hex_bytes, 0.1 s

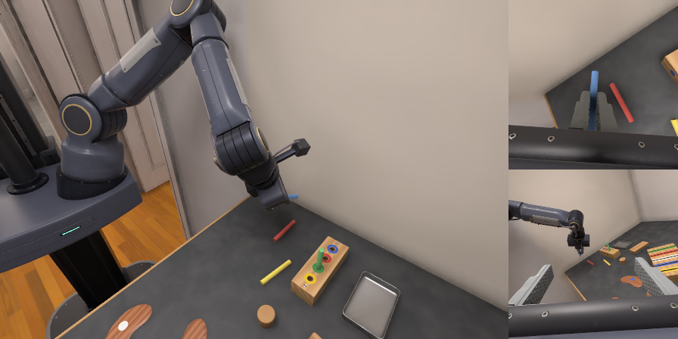R -386 221 160, 94 7 33, 29 30 -91, 110. L 54 385 453, 36 82 45, 25 38 -89, 9. Camera 483, -2 56 83, 100 3 0

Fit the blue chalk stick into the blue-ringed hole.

80080080080080080000084882B7E27CB8669EDFFF
